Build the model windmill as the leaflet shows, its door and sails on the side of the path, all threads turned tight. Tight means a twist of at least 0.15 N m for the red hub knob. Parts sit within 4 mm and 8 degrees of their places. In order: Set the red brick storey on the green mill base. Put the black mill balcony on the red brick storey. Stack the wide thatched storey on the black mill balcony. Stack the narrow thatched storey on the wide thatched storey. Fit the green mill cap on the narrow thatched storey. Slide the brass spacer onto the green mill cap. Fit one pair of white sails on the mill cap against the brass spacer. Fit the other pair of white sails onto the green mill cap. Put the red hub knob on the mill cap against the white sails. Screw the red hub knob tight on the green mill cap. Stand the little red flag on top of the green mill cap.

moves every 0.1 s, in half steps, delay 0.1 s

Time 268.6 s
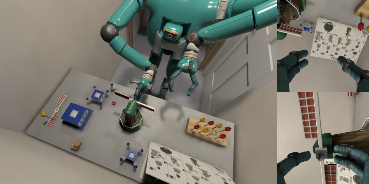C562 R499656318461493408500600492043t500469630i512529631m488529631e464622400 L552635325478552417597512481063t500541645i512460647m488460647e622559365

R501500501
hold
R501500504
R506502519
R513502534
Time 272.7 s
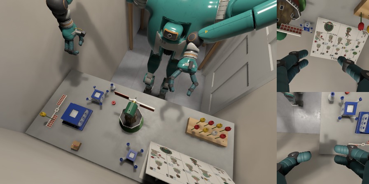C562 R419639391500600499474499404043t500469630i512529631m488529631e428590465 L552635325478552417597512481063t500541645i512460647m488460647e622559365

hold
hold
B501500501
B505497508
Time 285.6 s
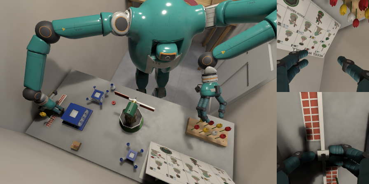C562 R375708324500600501593500463024t500478629i512518630m488518630e401605378 L582635295516552416596512526063t500541645i512460647m488460647e628559362

Rt500504500i500495500m500495500
Rt500504500i500495500m500495500
Rt500499500i500500501m500500501
Rt500501499i500499499m500499499
Rt500503498i500498498m500498498
Rt500505498
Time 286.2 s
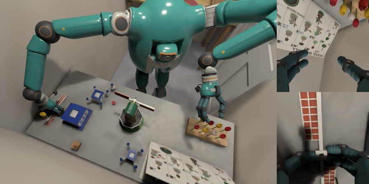C562 R375708324500600501593500463019t500479629i512515630m488515630e401605378 L582635295516552416596512526063t500541645i512460647m488460647e628559362

Rt500506498i500496499m500496499
hold
R501500501
R504500510
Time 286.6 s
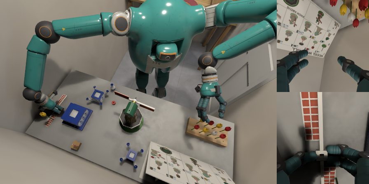C562 R375708324500600501593500463018t500480629i512515630m488515630e401605378 L582635295516552416596512526063t500541645i512460647m488460647e628558362

R506500519i500496498
R506500527
R507500531
R510502532t500504499
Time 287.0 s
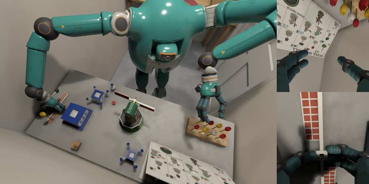C562 R377708331500600501593500463018t500480629i512515630m488515631e400602382 L582635295516552416596512526063t500541645i512460647m488460647e628558362

R510502532t500503499i500497499m500497499
R510500534
R512500533
R510496532
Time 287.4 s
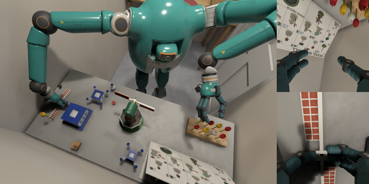C562 R379708338500600500593500463018t500480629i512515631m488515631e400597386 L582635295516552416596512526063t500541645i512460647m488460647e628559362

R509490527
R506480521
R505474517
R504470513
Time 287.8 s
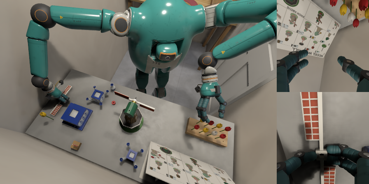C562 R380704342500600500593500463018t500480629i512515631m488515631e400592390 L582635295516552416596512526063t500541645i512460647m488460647e628558362

R504472510
R503482506
hold
hold
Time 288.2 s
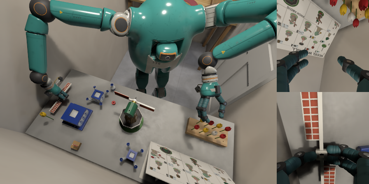C562 R381700343500600500593500463018t500480629i512515631m488515631e401589392 L582635295516552416596512526063t500541645i512460647m488460647e628558362

hold
R508472506
R518442513499498499500
R529420522496496498500
R541410530494494497500e523438566
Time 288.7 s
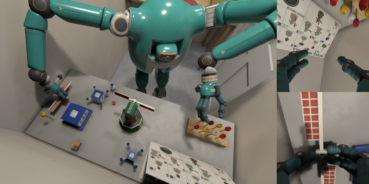C562 R383692345501600500593499464018t500480630i512515631m488515631e403581399 L582635295516552416596512526063t500541645i512460647m488460647e628558362

R557404529493490496500m500497498
R570406522492486494500t500504498i500496498m500496498
R582412503489486494500t500505498
R590422479488484492500
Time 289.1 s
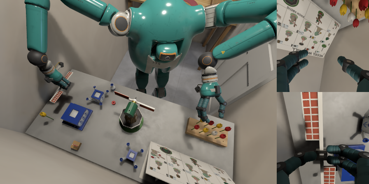C562 R397671350503600493596495472018t500480629i512515630m488514630e410568415 L582635295516552416596512526063t500541645i512460647m488460647e628559362

R594438457489484494500
R596452438487486495500
R593462427487486495500
R591466421490488495500
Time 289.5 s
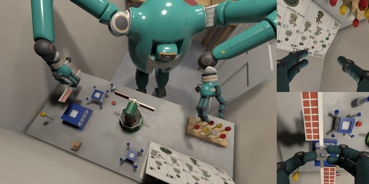C562 R420657337508598484598489485018t500480630i512515630m488514630e410568414 L582635295516552416596512526063t500541645i512460647m488460647e628559362

R591468418490490495500
R591470418492490497500
R591470418492490497500
R592468420492492497500
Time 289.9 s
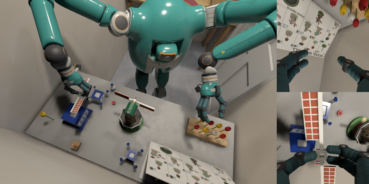C562 R440650319512597478599486494018t500480630i512515630m488514630e405577399 L582635295516552416596512526063t500541645i512460647m488460647e628559362

R592466423493494498500
R593464424493494498500
R595462428e519572379 Le500500500
R596458430496496498500e537556378
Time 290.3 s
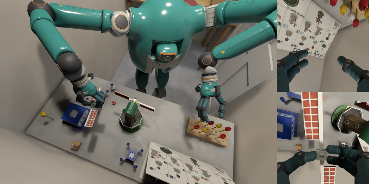C562 R458644304514596475599485498018t500480630i512515630m488514630e405594374 L582635295517552416596512526063t500541645i512460647m488460647e628559362

R597456434e554540382
R594456440e566524389
R588456448
R579460456
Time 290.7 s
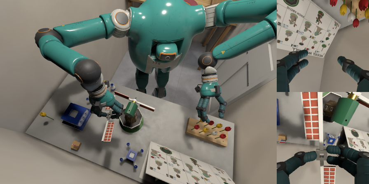C562 R481633289515595474599485499017t500480630i512515630m488514630e418600350 L582636295517552416596512526063t500541645i512460647m488460647e628559362

R566464463
R553468469
R530482483
R510496496
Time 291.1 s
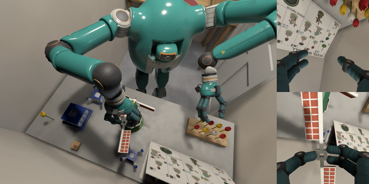C562 R492626283515595474599485499017t500480630i512515630m488514630e429598340 L582635295516552416596512526063t500541645i512460647m488460647e628559362

hold
hold
hold
hold
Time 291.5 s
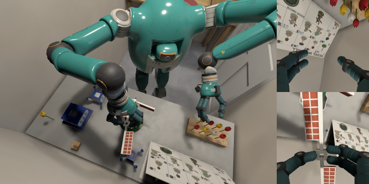C562 R493626283515595473599485499017t500480630i512515630m488514630e429598340 L582635295516552416596512526063t500541645i512460647m488460647e628559362

B498501496
B491503486
B481507470
B471511455
B463514444
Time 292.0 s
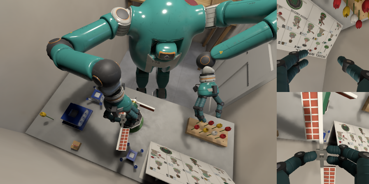C562 R485627290513595473599485493017t500480630i512515630m488514630e425598357 L576636297511552415597512520063t500541645i512460647m488460647e625559362

B458516436
B456517431
R501500499 B457517430
B459517434
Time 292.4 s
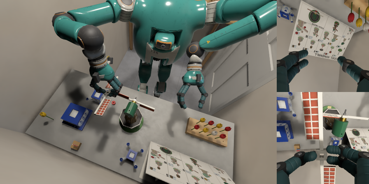C562 R467626323507595470595484474017t500480630i512515630m488514630e420598400 L557635312494552415599512501063t500541645i512460647m488460647e617559364

B463515441
R501500499501500501500 B469512451
B477508464
B487504479
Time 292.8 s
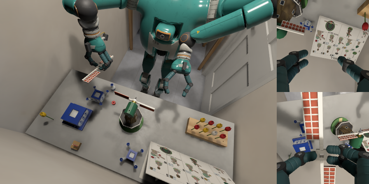C562 R457626354501595469589485457017t500480630i512515630m488514630e423598433 L543635327479552417598512483063t500541645i512460647m488460647e612559367

hold
hold
hold
hold
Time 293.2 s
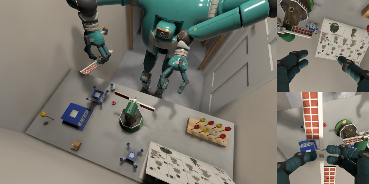C562 R455626355501595470589485456017t500480630i512515630m488514630e424598435 L541636327478552417598512482063t500541645i512460647m488460647e612559367

hold
hold
hold
hold
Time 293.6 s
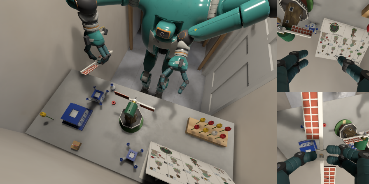C562 R455626356501595470589485456017t500480630i512515630m488514630e424598435 L542635328478552417598512482063t500541645i512460647m488460647e612559367

hold
hold
R507526496493500504500
R513554491484500509500
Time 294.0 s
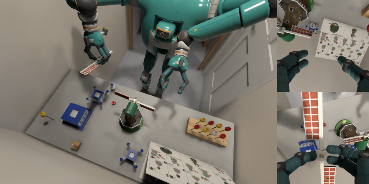C562 R456626355501595469589485456017t500480630i512515630m488514630e423599435 L542635328478552417598512482063t500541645i512460647m488460647e612559367

R515574486474500513500
R515580481467500517500
R519578477460500521500
R525568471454500524500
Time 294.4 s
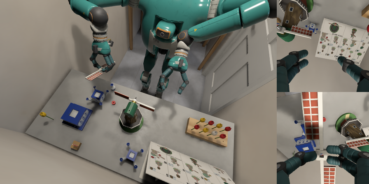C562 R459643351490586450590487459017t500480630i512515630m488514630e421608440 L541635328478552417598512482063t500541645i512460647m488460647e612559367

R532552467454500527500
R539538466452500528500
R554526464452502528500
R568520464454502529500
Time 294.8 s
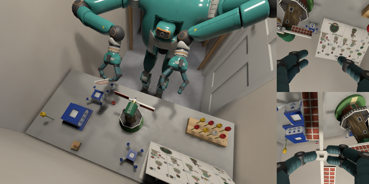C562 R466653344476560424593491463017t500480630i512515630m488514630e424622434 L541635328478552417598512482063t500541645i512460647m488460647e612559367

R585512465454504529500
R595508469457504527500
R593508474462504524500e583556428
R586506478470504520500e581542438
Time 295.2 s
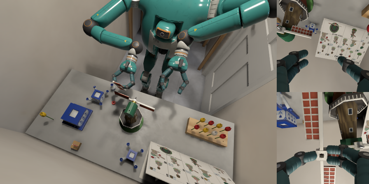C562 R485655337465527411593498463017t500480630i512515630m488514630e440638418 L542635327478552417598512482063t500541645i512460647m488460647e612559367

R576504479474502516500e574534450
R563506480477502513500e565528461
R545506478480502513500e552518471
R528504477484502512500
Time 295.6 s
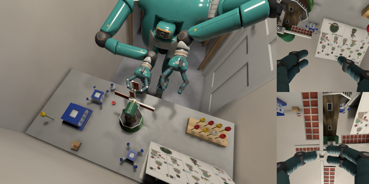C562 R501656331460503408592502460017t500480630i512515630m488514630e455644409 L542635327478552417598512482063t500541645i512460647m488460647e612559367

R513502485
R503502494
hold
R497500500500500500500
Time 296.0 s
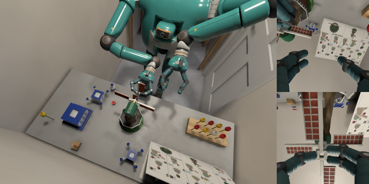C562 R503656329460499408592503460017t500480630i512515630m488514630e457644407 L541635328478552417598512482063t500541645i512460647m488460647e612559367

Rt500506497
R496500493500502500500t500508496i500494498m500495498
R495498486503504500500
R495498483503504500500t500509495i500493497m500493497
